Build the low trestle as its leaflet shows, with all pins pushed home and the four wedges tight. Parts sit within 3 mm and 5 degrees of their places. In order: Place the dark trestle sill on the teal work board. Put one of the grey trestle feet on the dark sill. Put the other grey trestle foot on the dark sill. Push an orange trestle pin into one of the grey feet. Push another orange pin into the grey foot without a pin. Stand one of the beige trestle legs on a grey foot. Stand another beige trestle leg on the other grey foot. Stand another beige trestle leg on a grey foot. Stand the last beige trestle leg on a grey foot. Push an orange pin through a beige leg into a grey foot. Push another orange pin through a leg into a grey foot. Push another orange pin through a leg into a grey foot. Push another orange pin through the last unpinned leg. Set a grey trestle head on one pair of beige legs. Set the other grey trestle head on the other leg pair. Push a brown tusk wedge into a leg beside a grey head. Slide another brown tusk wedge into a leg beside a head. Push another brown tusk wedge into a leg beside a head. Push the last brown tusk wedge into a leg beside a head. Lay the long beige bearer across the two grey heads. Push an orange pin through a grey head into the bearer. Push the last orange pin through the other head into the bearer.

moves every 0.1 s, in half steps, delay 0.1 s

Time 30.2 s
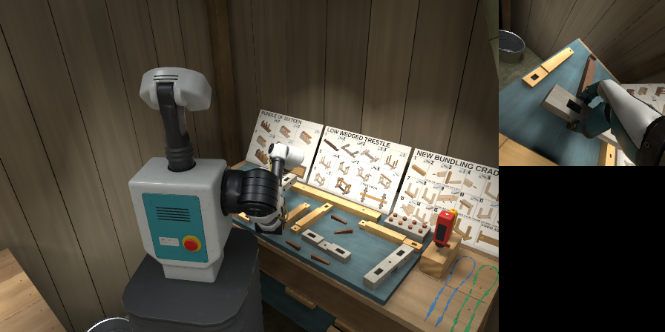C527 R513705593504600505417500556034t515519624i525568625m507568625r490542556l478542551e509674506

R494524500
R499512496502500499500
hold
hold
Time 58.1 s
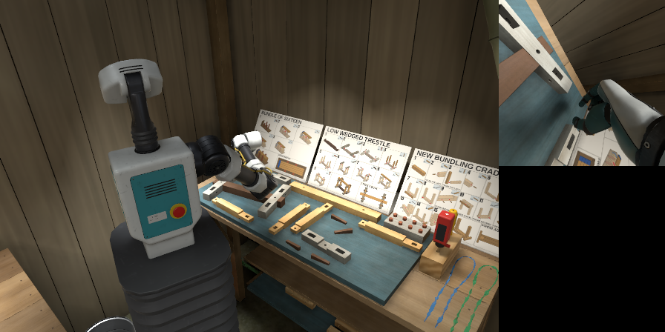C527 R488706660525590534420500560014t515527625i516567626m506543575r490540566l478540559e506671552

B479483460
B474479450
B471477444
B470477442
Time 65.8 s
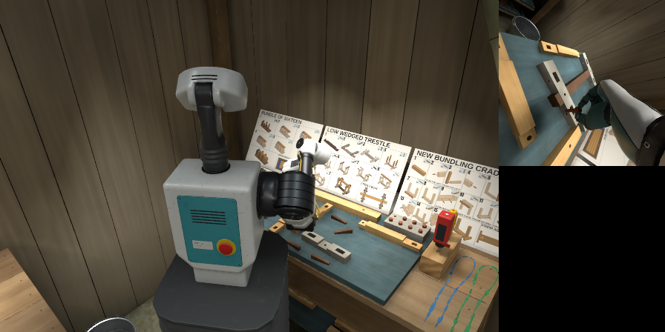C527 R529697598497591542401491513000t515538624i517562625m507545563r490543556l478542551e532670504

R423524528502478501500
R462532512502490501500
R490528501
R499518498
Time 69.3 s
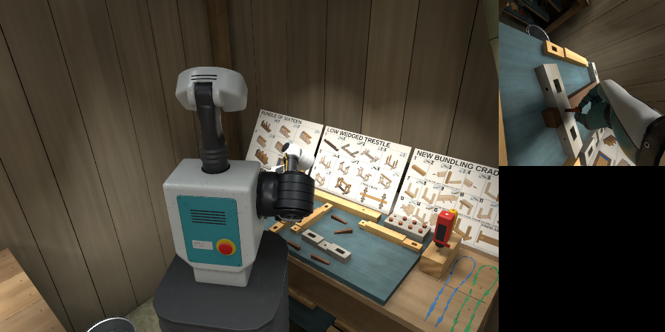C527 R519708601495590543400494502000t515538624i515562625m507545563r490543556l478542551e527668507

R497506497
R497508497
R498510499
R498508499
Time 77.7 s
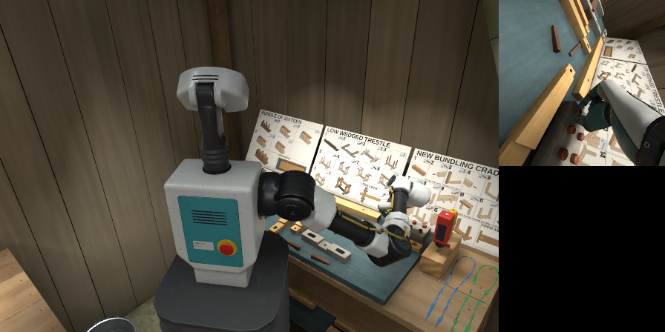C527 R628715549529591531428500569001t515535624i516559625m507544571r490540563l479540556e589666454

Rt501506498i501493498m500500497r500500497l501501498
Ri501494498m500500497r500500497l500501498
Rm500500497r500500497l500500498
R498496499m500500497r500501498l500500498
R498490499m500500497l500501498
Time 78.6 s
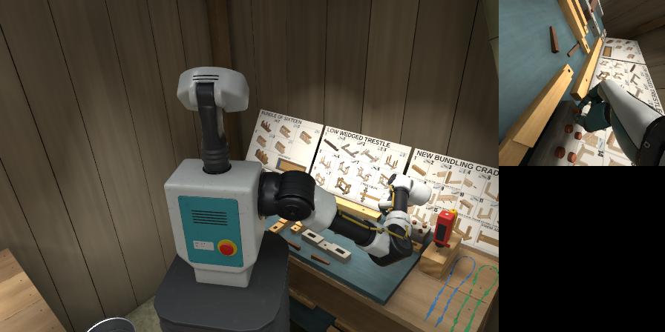C527 R628712549529591530428500569003t515534624i516560625m507545564r490541557l478542552e591664453

R494436500500498500500
R471436507501484502500
R448444514501470502500
R439462519501466504500
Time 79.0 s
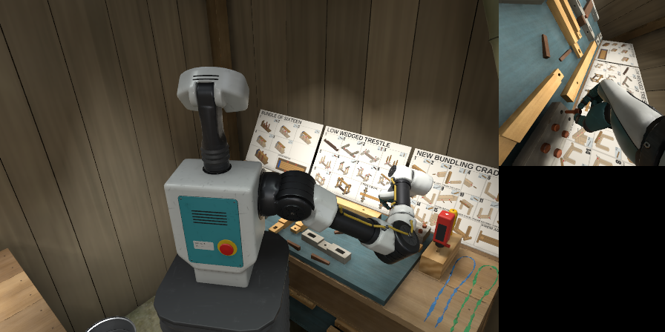C527 R625701550527591532423500564003t515534624i516560625m507545563r490543557l478542552e593661453

R448480516501470504500t501508498i501492498
R467492510501482502500t501507498i501494498r500500499l500500499
hold
hold
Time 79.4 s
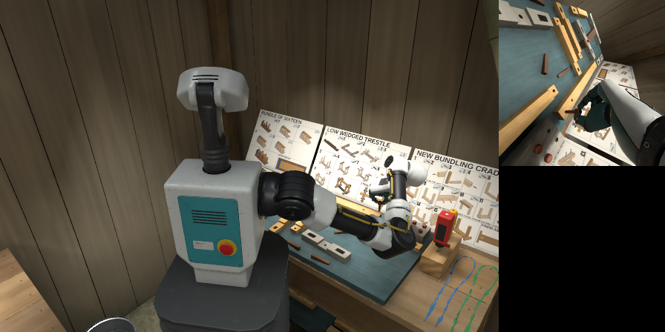C527 R617698553520591537414499550003t515534624i516560625m507545563r490543556l478542551e592662457

Rt501506498
hold
B501502504
B505509517
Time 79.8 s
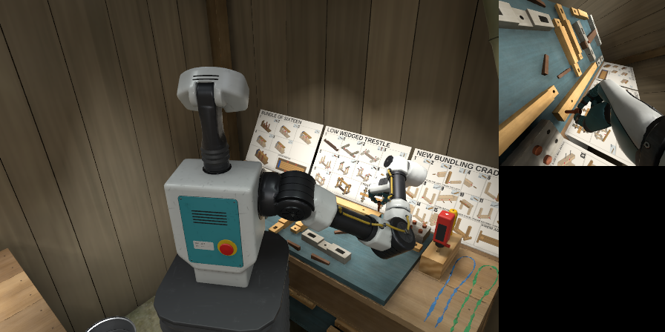C527 R617698553520591537414498550003t515534624i516560625m507545563r490543556l478542551e592662457

B510519534
B514528548
B518535559
B519538565
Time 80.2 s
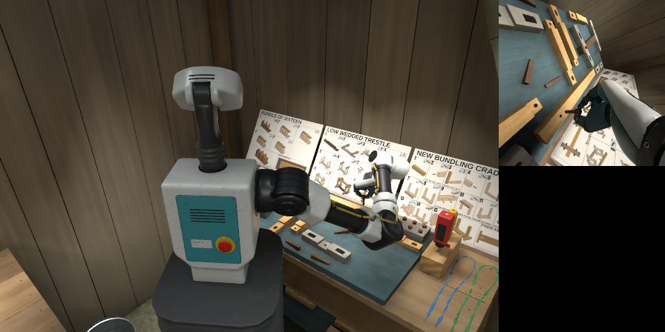C527 R596698573515591539409498540003t515534624i516560625m507545563r490543556l478542551e579662480

B518537564
B516533558
B513526546
B509517531
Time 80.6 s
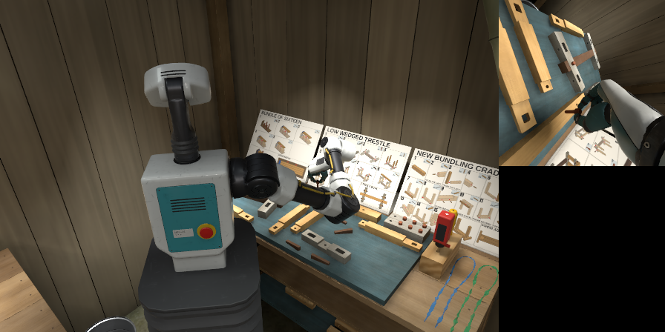C527 R556698604509591541403499523003t515534624i516560625m507545563r490543556l478542551e560662505

B504508515
B505505512
B511509523
B519517540
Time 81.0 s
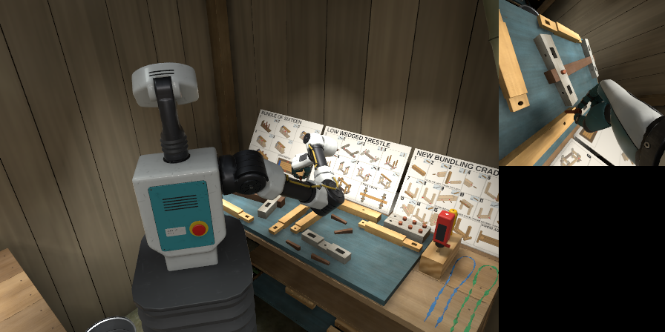C527 R546698610506591542402498517003t515534624i516560625m507545563r490543556l478542551e553662514

B526524554
B530529562
B530530565
B528528562
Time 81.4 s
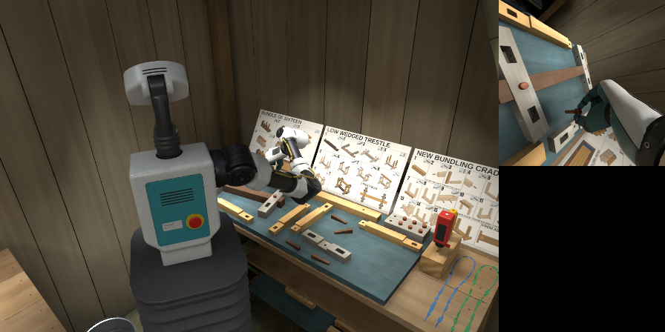C527 R506698634499591542400498501003t515534624i516560625m507545563r490543556l478542551e529662541

B524523553
B518517539
B510509522
hold
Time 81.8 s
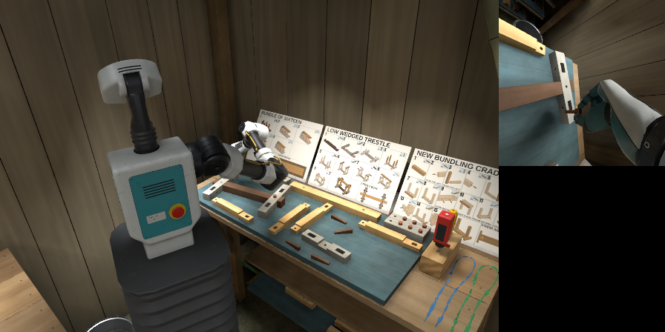C527 R471698647493591541401499487003t515534624i516560625m507545563r490543556l478542551e512661555

hold
hold
hold
hold
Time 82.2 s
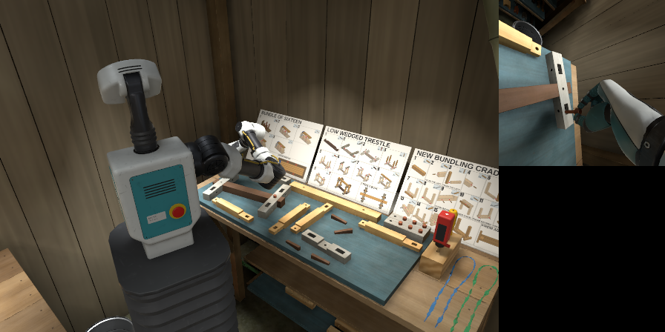C527 R472698647493591541401498486003t515534624i516560625m507545563r490543556l478542551e511662556

hold
Rt502507498i500494498r500500501l501500501
hold
hold
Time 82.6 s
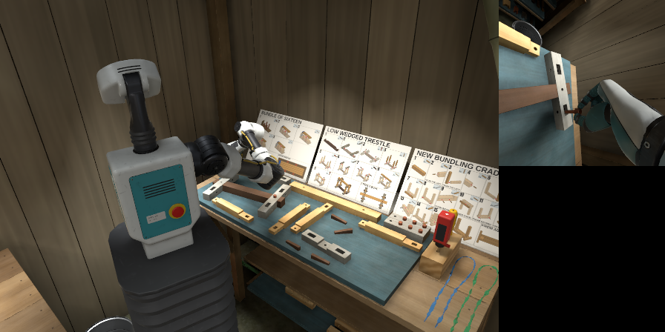C527 R470698647493591541401498486003t516534624i516560625m507545563r490542556l478542551e511662556

hold
hold
R478494488501486502500
R454492480501472502500
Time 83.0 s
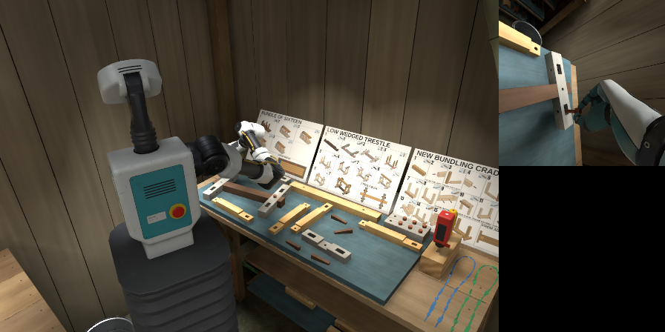C527 R471698647493591541401498486003t516534624i516560625m507545563r490542557l479542552e510662556

R429498472499456504500
R417506469499450504500
R438520475499462504500
R469530487
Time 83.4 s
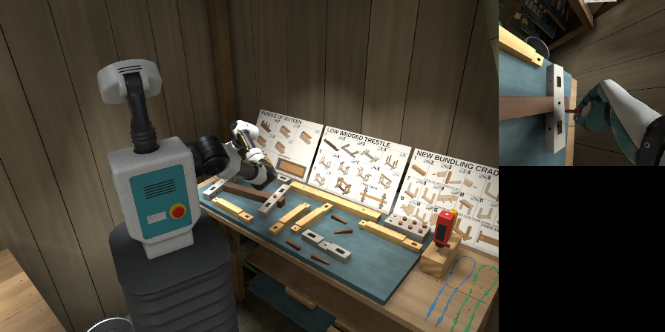C527 R457698642479590537409496458003t516534624i516560625m507545563r490542557l479542552e500666560

R494528494t500507498i501493498
R501518496t500506498i501494498
R501506498500500500500
hold
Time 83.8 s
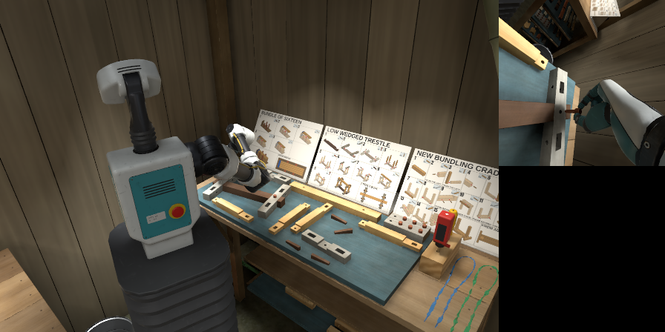C527 R455704641477590536411495455003t516534624i516560625m507545563r490542557l479542552e498667560

hold
hold
hold
hold
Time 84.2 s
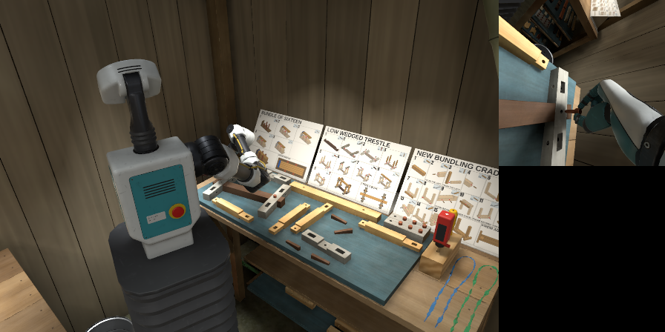C527 R455704641477590536411495455003t516534624i516559625m507545563r490542557l479542552e498667560

hold
R499498496501500498500
R499502496
R496508495503500495500
R497510497503500495500
R497508497503500495500
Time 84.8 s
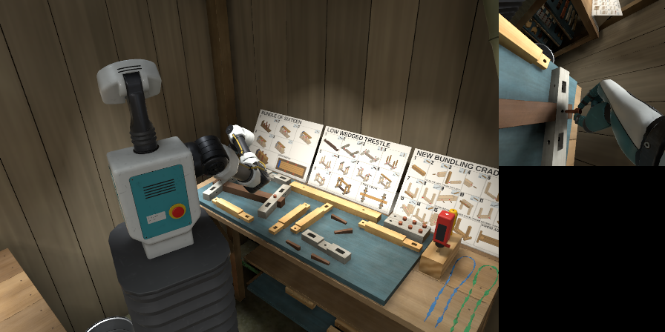C527 R455705641479591537411497455003t516534624i516559625m507545563r490542557l479542552e497668559

R499504496
R499502496
R499500498
R499500498
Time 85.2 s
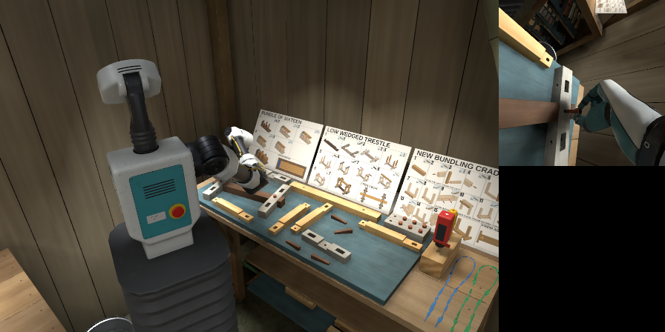C527 R455707641480591537411499455003t516534624i516559625m507545563r490542557l479542552e497669559

R499500496
R499502496
R499504496
R499508498t499506499
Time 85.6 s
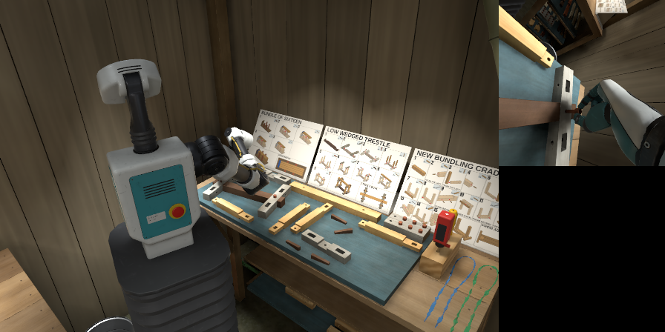C527 R455708641480591537411499455003t516534624i516559625m507545563r490542557l479542552e496669559

R499508498
R499508498
R499508496
R499508496
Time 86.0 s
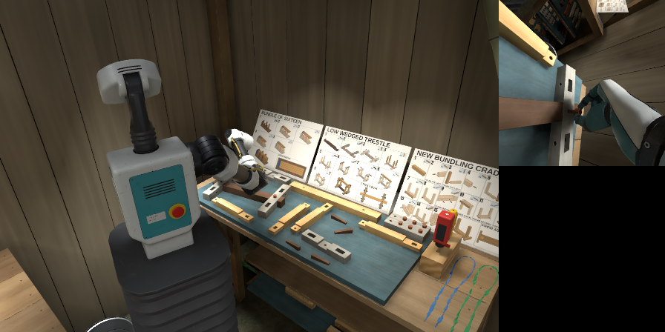C527 R455710641480591537411499455003t515534624i516559625m507545563r490542557l479542552e496670559

R499508496
R498508499
R498510499
R499508498
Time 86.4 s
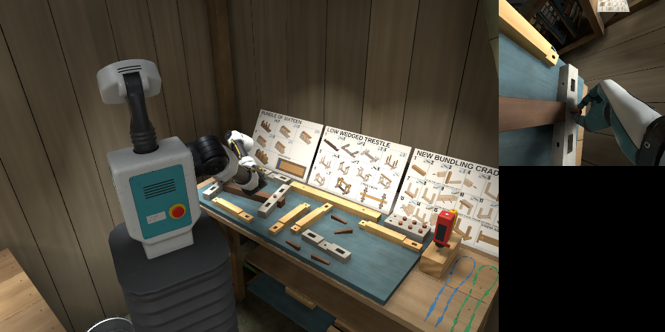C527 R455713641480591537411499455003t515534624i516559625m507545563r490542557l479542552e495671558

R499508496t502507498
R499506496
hold
R499498498
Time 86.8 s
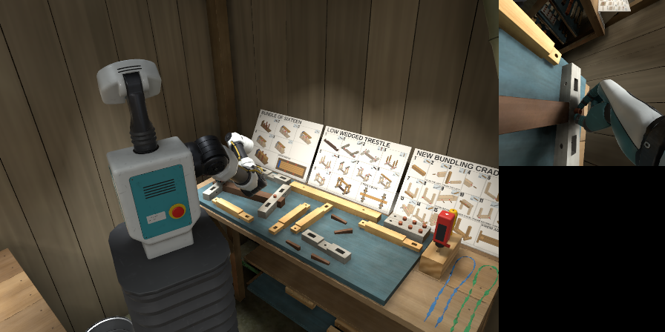C527 R455715641480591537411499455003t515534624i516559625m507545563r490542557l479542552e494671558

hold
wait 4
Rt500504499i500497499
Rt500501500i500499500
Rt500498500i500502500
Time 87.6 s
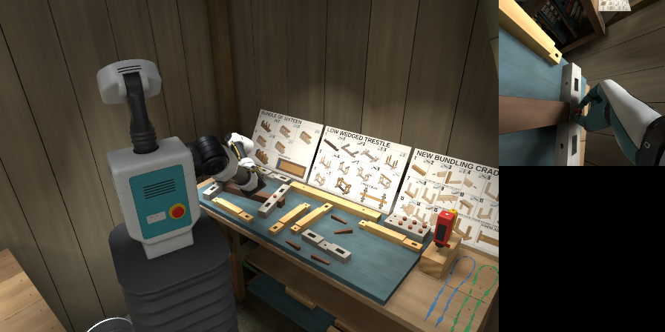C527 R455715641480591537411499455003t515534624i516560625m507545563r490542557l479542552e494671558

Rt500496500i500503500
Rt501492500i500507500m500500502r500499501l500499501
Rt500491500i499507500m500499505r500498503l500498503
Rt500492500m500499504r500497504l500499502
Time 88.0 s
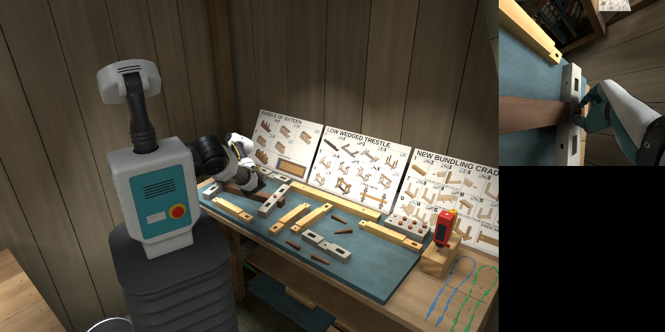C527 R455715641480591537411499455011t515529624i516565625m507545565r490542558l479541552e494671558

Rm499500506r500499506l500499505
Rt501497500m499500505
Rm500500505r500501503l500499504
Rm500500502r500500502l500500502
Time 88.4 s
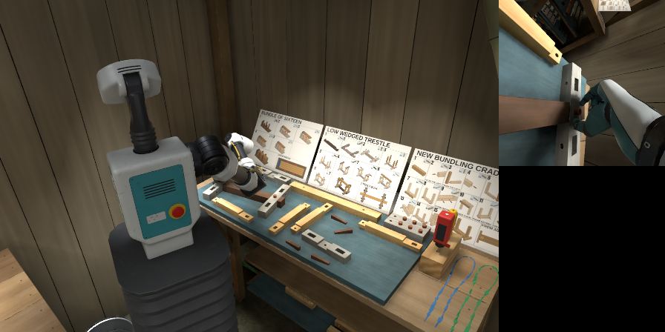C527 R455715641480591537411499455018t515523624i515569625m506544571r490540564l478539558e494671558

Rt501499501m500500502
Rt501500501r500500501l501500501
hold
R499490498t501501500
R499478498
R499460498t500501500
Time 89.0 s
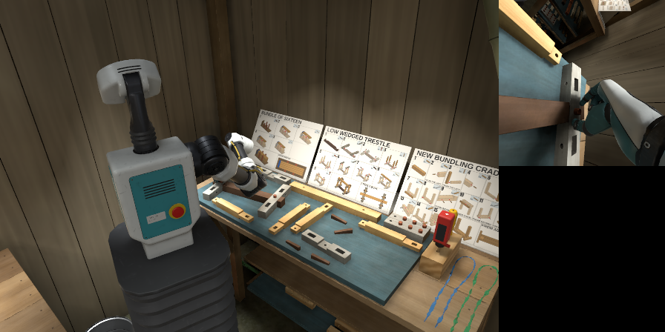C527 R455714641480591537411499455018t516523625i515569625m506543574r490540566l479539560e495671558

R499446496t499501500
R497456497
R497476497
hold
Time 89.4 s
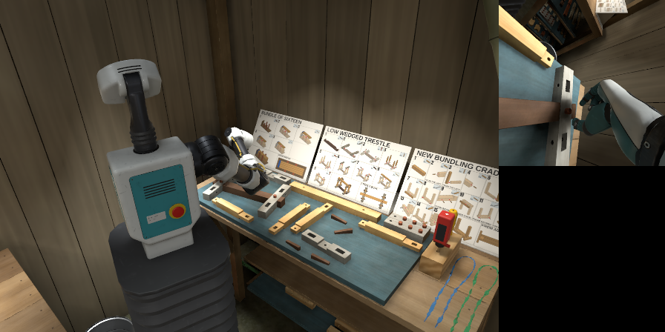C527 R455707641480591537411499455017t515524625i515569625m506543574r490540566l479539560e497669559

hold
R499496498
Rt500498501i500503502m500500503
Rt500488502i500514503m499501517
Rt500475501i503522501m498519539
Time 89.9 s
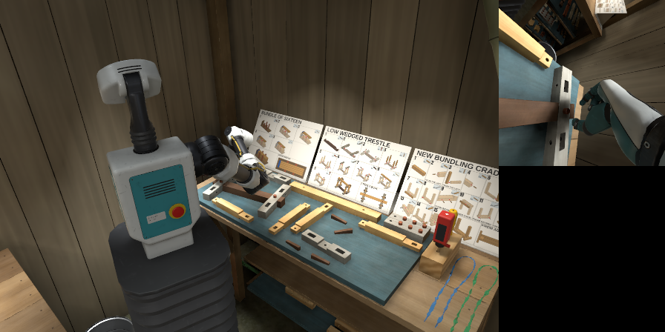C527 R455706641480591537411499455024t515520626i515575627m506542580r490540566l479539560e497669559

Rt500470498i507528498m497551545
Rt500476496i506521497m499554531
Ri506512497m502538510
Rm503519500
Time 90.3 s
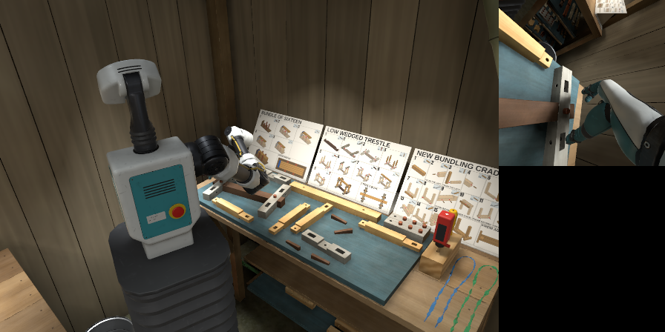C527 R455706641480591537411499455096t515489623i522604625m504598626r490540566l479539560e497669559

hold
hold
hold
hold
R500496487502510499500t500515502i500493500m500491500
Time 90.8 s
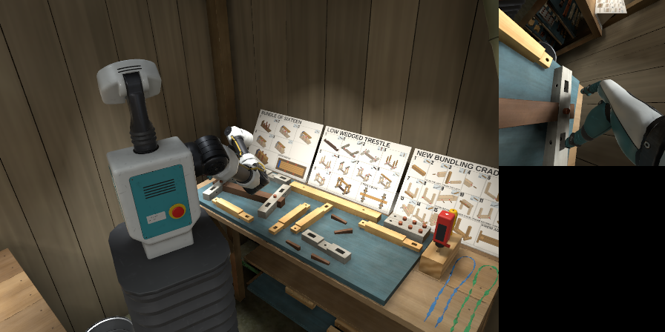C527 R455706641480591537411499455096t515488623i524601626m506606625r490540566l479539560e497669559

R501494475504520499500t500518502i500491500m500488500
R502492458508534500500t500515501i500491499m500488500
R501490449511544501500t500511500i500492499m500488500
R500490444511548501500t500512500i500489500m500488500
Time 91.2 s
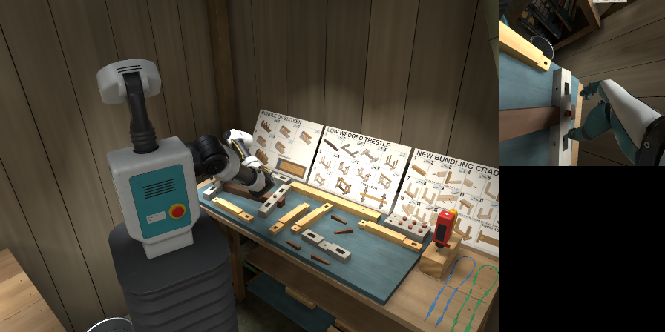C527 R456706636488589543405501470072t515505625i524591625m506593625r490540566l479539560e510670548

R498490446511546501500t500506500i500488500m500488500
R496492453511540501500t500504500i500494500m500490500
R497494461509534501500t500502500i500495500m500495500
R496494472506528500500m500497500
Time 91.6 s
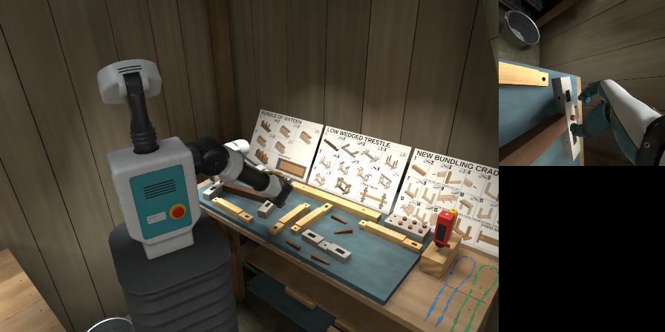C527 R456704627501586551400502499050t515514625i524579625m506578625r490540566l479539560e520670536

R497496478504520501500t500499500i500499500m500499500
R498496488504512501500t501504499i500498499m500496499l500500499
R498498494502504499500t500503500i500499500m500499500l500499500
Rt500506500i500497500m500497500l500500499
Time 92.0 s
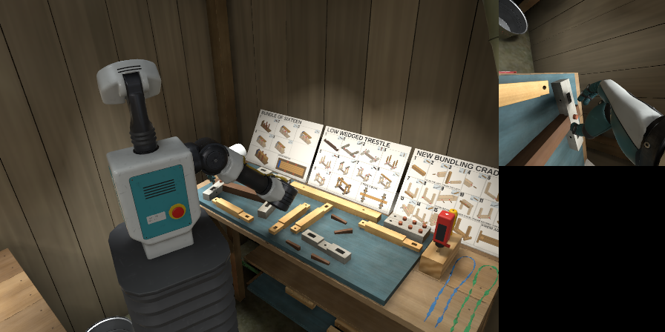C527 R457704623507584553401501512044t515516624i523576625m506575625r490540566l479539559e521671531

Rt499500500i500500501m500502500l500500501
Rt500499500i500501500
Rm500502500
hold
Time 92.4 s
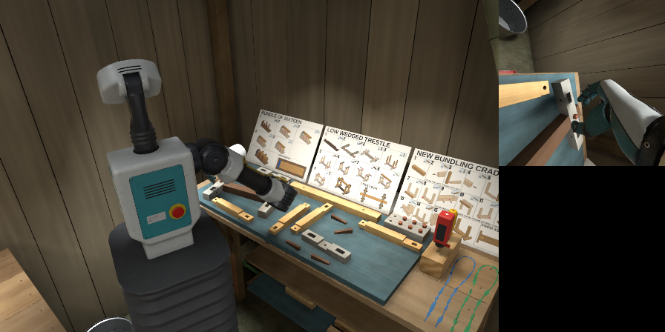C527 R456704623507584553401501512044t515518624i524576625m506576625r490540566l479539560e521671531

R496498501
hold
hold
hold
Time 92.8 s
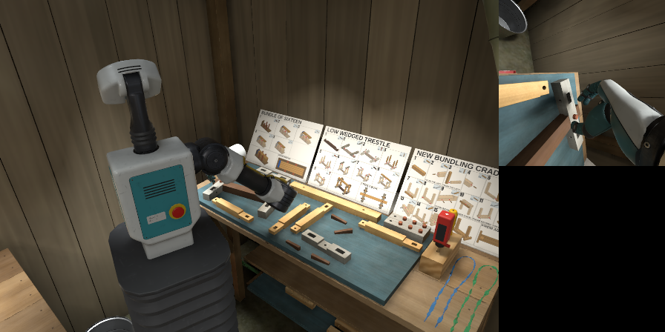C527 R456704623507584553401501512044t515518624i524577625m506577625r490540566l479539560e520672532

B500500499
B497498492
B491494478
B484490462
B479487449
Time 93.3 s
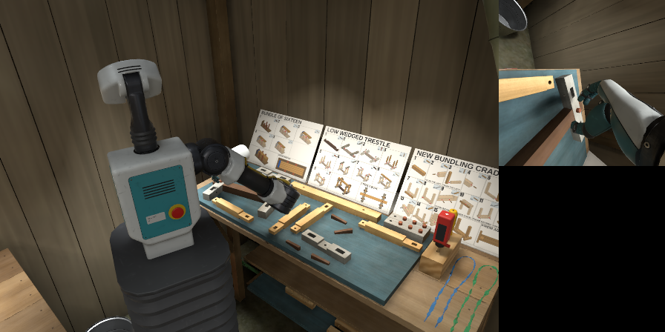C527 R468704620511584552402502518044t515518624i524577625m506577625r490540566l479539560e527671523

B475485439
B472483432
B470483429
B471483431
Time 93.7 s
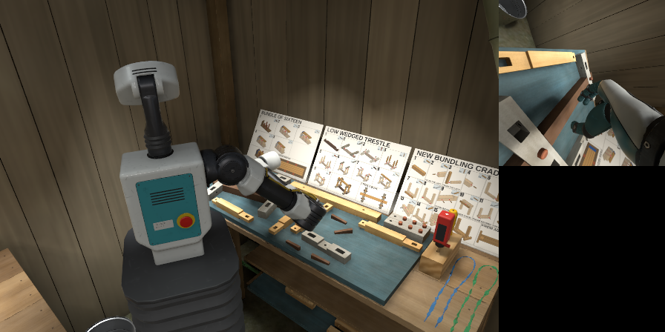C527 R507704601521584550407501537044t515518624i524577625m506577625r490540566l479539560e545672495

B474485437
B478487447
B483490459
B490494475
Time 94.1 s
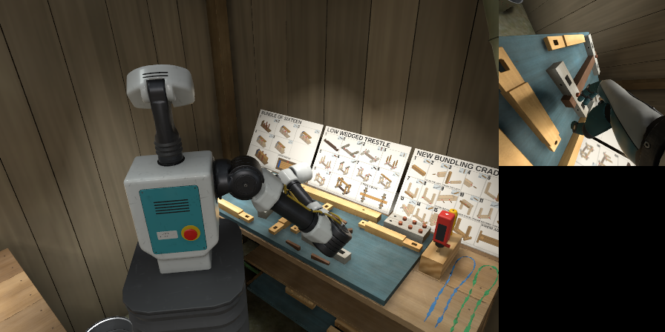C527 R534704579528584546414501551044t515517624i524577625m506577625r490540566l479539560e555672470

hold
hold
hold
hold
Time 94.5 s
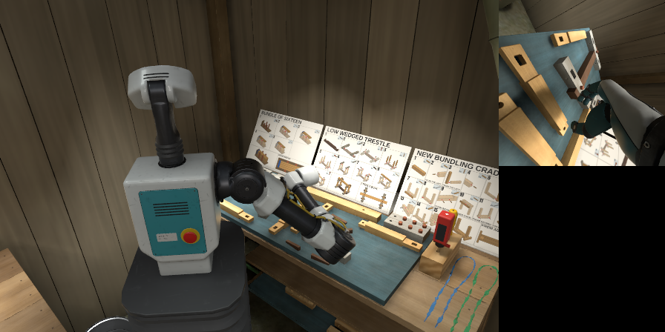C527 R536704578529584545415501553044t515517624i524577625m506577625r490540566l479539560e555672467

hold
hold
hold
hold
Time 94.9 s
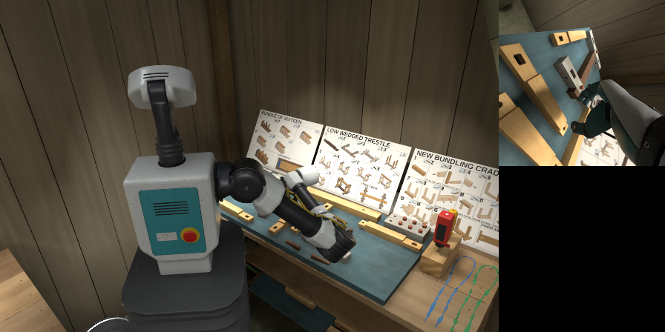C527 R537704577529584545415501553044t515517624i524577625m506577625r490540566l479539560e556672467

hold
R492498488502514499500
R488500474506526498500
R484518469508530498500
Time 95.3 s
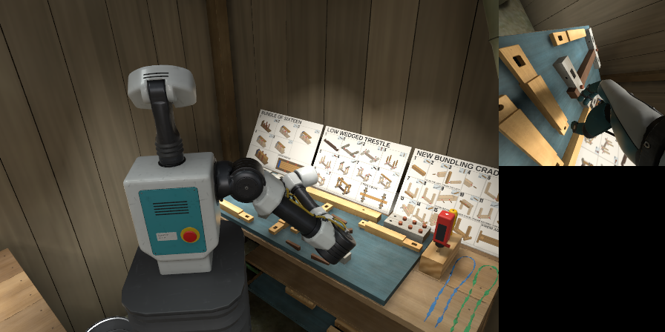C527 R536704575533584544420501560044t515517624i524577625m506577625r490540566l479539560e554674464

R486536475505526496500
R491532486
R496514495501506498500
hold
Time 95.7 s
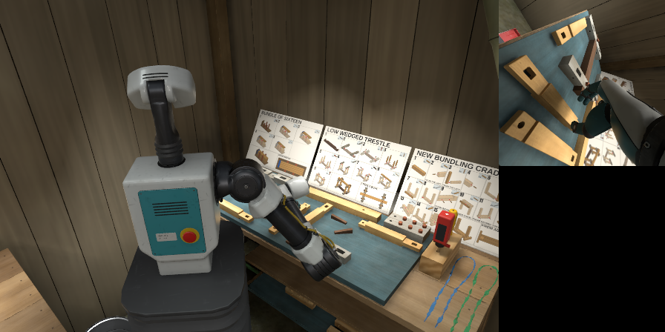C527 R535709572539582542427500569044t515517624i524577625m506577625r490540566l479539560e545682459

hold
hold
hold
hold
R496524501
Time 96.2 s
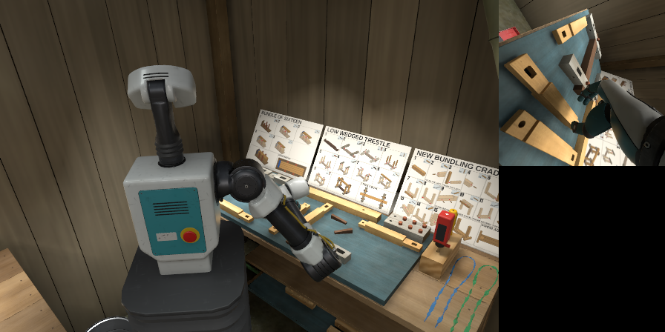C527 R535710572540582542427500569044t515517624i524577625m506577625r490540566l479539560e544682459

R496548501498500501500
R498556499
R498544501
R498532501
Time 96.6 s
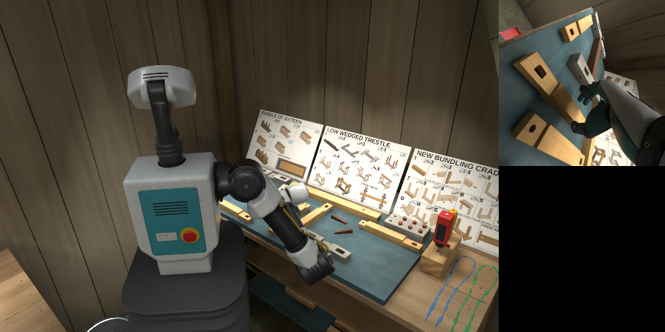C527 R535718572539582541427500569044t515517624i524577625m506577625r490540566l479539560e538686458

R498520501
hold
hold
R498498501
